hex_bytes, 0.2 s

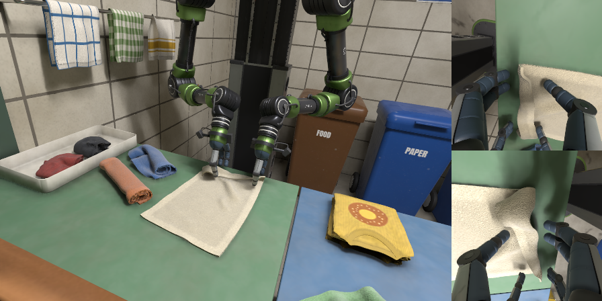R 14 438 786, 9 100 3, 33 -6 94, 56, tips 0 -37 146, 12 36 147, -12 36 147. L 145 441 753, -5 100 8, -29 6 -95, 55, tips 0 37 145, 12 -36 147, -12 -35 147. Base. Camera 1273, 4 43 90, 100 -8 0

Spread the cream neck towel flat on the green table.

80F7D56E38898108248E38008008008008008008008008007E185270C79780C8218F7800800800800800800800800800800800800
